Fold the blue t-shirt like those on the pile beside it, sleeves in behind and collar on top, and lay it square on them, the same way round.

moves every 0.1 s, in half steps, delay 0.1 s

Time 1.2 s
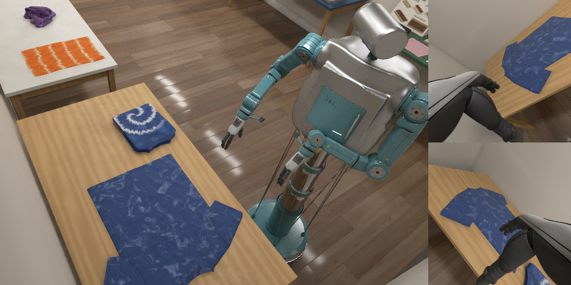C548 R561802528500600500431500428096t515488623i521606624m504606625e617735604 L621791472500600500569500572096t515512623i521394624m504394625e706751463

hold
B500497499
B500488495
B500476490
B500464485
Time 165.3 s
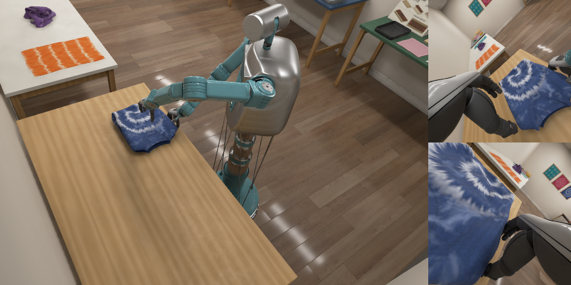C548 R480863613500600500438500579069t515505624i521588625m504588625e544778634 L450796557500600500561500420070t515496624i521411626m504411626e506702502

R518498513e505506530
R520498514
R520496514
R514498510
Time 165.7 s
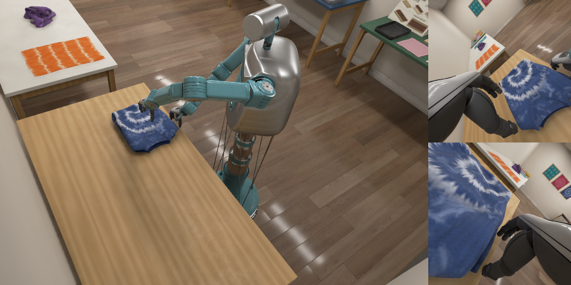C548 R484863615500600500438500579069t515505624i521588625m504588625e545779640 L450796557500600500561500420070t515496624i521411626m504411626e506702502

hold
hold
R505486502500496500500t501499500i500502500m500502500 Lt500502500i500498500m500498500
R510472505500492500500t501498500i500503500m500503500 Lt500503500i500497500m500497500
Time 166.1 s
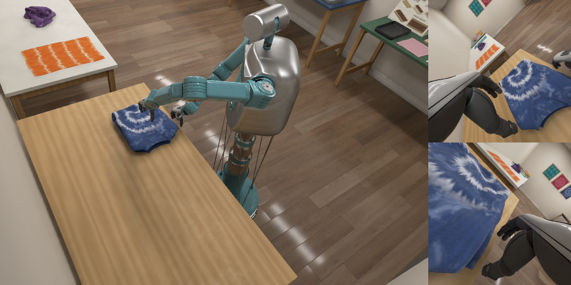C548 R485862616500600500438500578069t515505624i521588625m504588625e546780643 L450796557500600500561500421070t515496624i521411626m504411626e506702502

R515464505500490500500t500497500i500504500m500504500 Lt500503500i500496500m500496500
R513460501499490498500i500502500m500502500 Lt500503500
R510456498499490498500t500496500i500503500m500503500 Lt500503500i500497500m500497500
R507454497500488500500t500497500 Lt500503500i500497500m500497500
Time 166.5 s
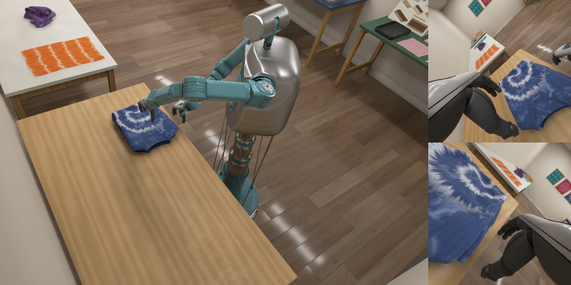C548 R488854617500600500432500574075t515502624i521592625m504592625e548780651 L450796557500600500561500420077t515499624i521407626m504407626e506702502

R506452493500486500500t500496500i500504500m500504500 Lt500503500i500497500m500497500
R506448489500486500500e491490527 Lt500503500i500497500m500497500
R509444484500486500500t500496500i500504500m500504500e490488523 Lt500503500i500497500m500497500
R510442481500486500500e490488519 Lt500503500i500497500m500497500
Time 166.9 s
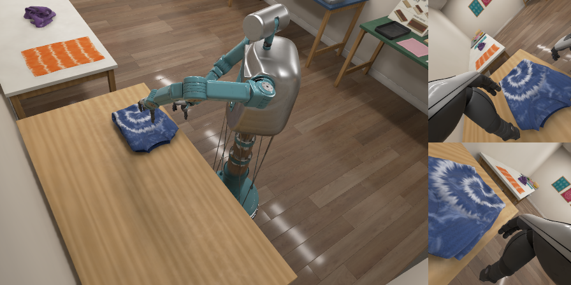C548 R490843615500600500426500567084t515497624i521596626m504596625e548779658 L450796557500600500561500420086t515503624i521403626m504403626e506702502

R512438476500486500500t500496500i500503500m500504500 Lt500503500i500497500m500497500
R513434473502486499500i500502500 Lt500503500m500497500
R513430467502486499500t500497500i500503500m500504500 Lt500503500i500498500m501497500
R515428462499486498500 Lt500502500i500498500m501497500
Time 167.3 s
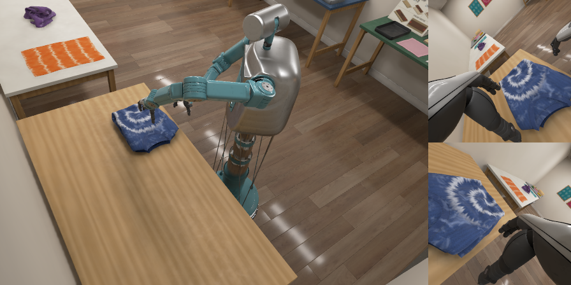C548 R492829610499600500419499559092t515493624i521600625m504600626e546776661 L450796557500600500561500420094t515508624i521399626m504399626e506702502

R516424458499486498500t500497499i500503499m501504499e476486488 Lt500502499i500497499m500497499
R515420456500486500500e471482481 Lt501502499m500497499
R516418451500486500500t500497499i500504499m500504500e470482471 Lt501503500i500496499m500497500
R514422454500488500500e470484466 Lt500502500
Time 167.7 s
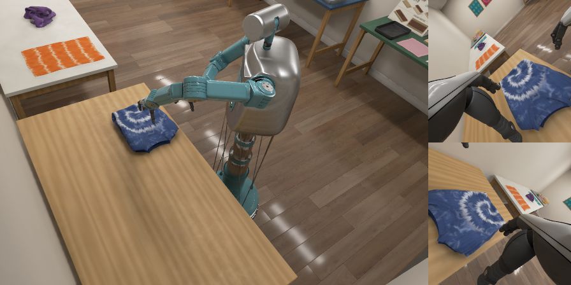C548 R496813601499600500413500550096t515490623i521604625m504604625e541774658 L450796557500600500561500420096t515511623i521398625m504396625e506702502

R509450469500492500500
hold
R500498500
hold
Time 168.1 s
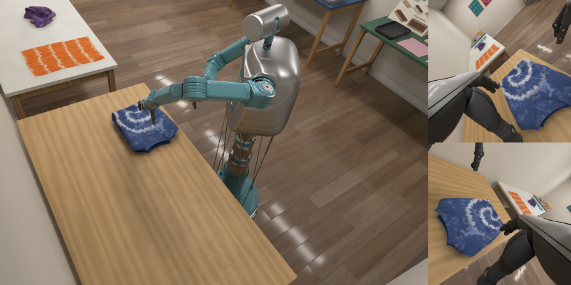C548 R497804595499600500411500545096t515488623i521606624m504607625e537771654 L450796557500600500561500420096t515512623i521394624m504394625e506702502

hold
hold
hold
hold
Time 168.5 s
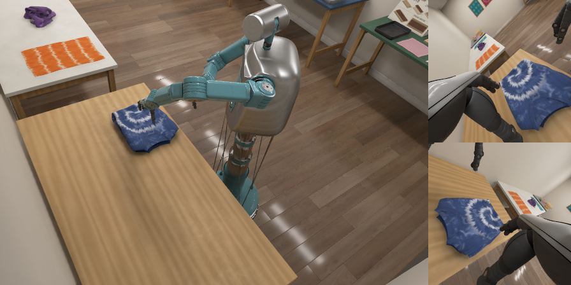C548 R497804595499600500411500545096t515488623i521606624m504607625e537771654 L450796557500600500561500420096t515512623i521394624m504394625e506702502

hold
hold
hold
hold
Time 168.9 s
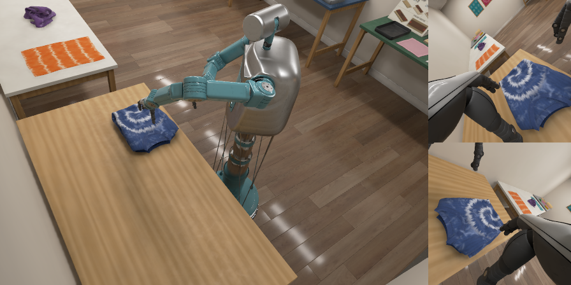C548 R497804595499600500411500545096t515488623i521606624m504607625e537771654 L450796557500600500561500420096t515512623i521394624m504394625e506702502

done
